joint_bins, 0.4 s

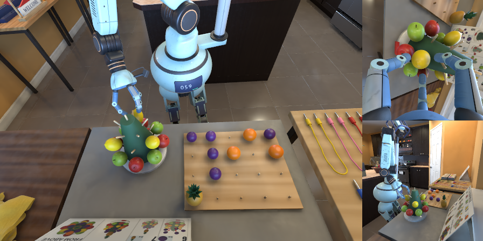R joints 69 22 141 86 45 -121, 242 -267 926, 62 10 -78, 71 -49 50, 56, tips 0 -37 146, 31 18 146, -32 18 146. Torso joints 278. Base. Camera 721 -166 1426, -60 10 -80, 25 97 -7

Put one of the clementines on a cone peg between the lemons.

115 92 135 78 122 186 102 128 128 128 128 128 128 128 128 128 128 128 128 128
